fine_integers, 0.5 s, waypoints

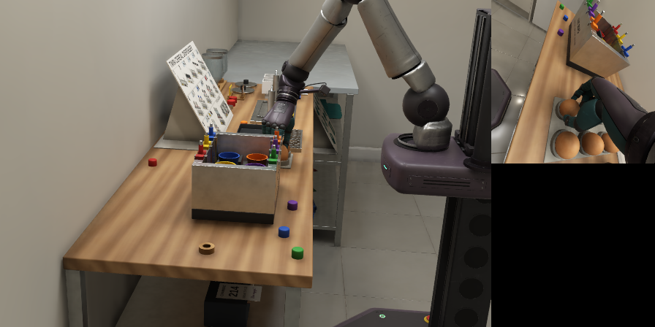R 425 -92 43, 0 0 -100, 34 94 0, 20, tips 15 22 124, 15 71 125, 6 43 72, -10 41 64, -21 39 58. Base. Camera 375 1628 593, 8 -94 -33, -99 -10 3
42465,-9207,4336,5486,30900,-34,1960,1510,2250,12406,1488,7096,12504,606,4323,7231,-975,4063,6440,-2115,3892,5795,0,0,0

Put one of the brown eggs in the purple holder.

42960,-6782,11935,5487,30902,-34,460,1616,2935,12320,1518,6501,12371,611,4326,6709,-968,4059,5920,-2033,3920,5413,0,11,-1
